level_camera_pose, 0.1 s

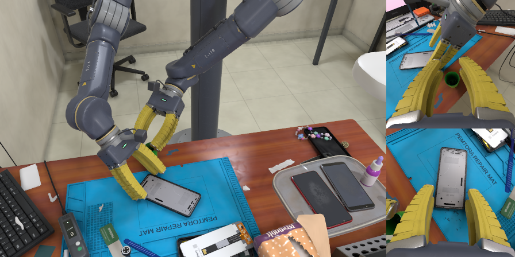R -112 647 498, 58 77 -28, -44 0 -90, 71. L -128 597 598, -41 47 -79, -89 0 46, 39. Camera 669, 0 67 74, 100 0 0
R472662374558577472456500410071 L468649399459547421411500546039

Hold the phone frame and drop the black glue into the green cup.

R472662374558577472456500410068 L468649400459546421411500546038
